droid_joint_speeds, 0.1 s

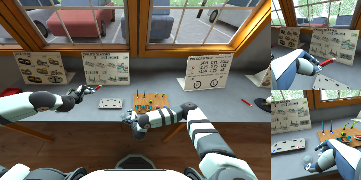R joints 70 16 78 119 55 81 38, 421 67 48, 34 72 -61, 87 -49 -9, 34, tips 13 7 105, 13 71 105, 5 37 62, -8 34 55. L joints 151 65 28 136 42 37 24, 500 262 219, 52 -51 -69, -70 -71 0, 0, tips 14 -31 105, 15 -45 106, 5 -37 54, -8 -36 48. Torso joints 736. Base. Head 0 49. Camera 133 1 647, 66 0 -75, 0 -100 0

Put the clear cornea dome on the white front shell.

[-1.34, -0.25, 1.23, -0.29, 0.23, 1.02, -1.27, 0.58, 0.000, 0.000, 0.000, 0.000, 0.000, 0.000, 0.000, 0.000, 0.000, 0.000, 0.000, 0.000, 0.00, 0.00, 0.00, 0.00, -0.01, 0.00, -0.01, 1.00, 0.000, 0.000, 0.000, 0.000, 0.000, 0.000, 0.000, 0.000, 0.000, 0.000, 0.000, 0.000, 0.001, 0.000, 0.000, 0.00, 0.00, 0.00]
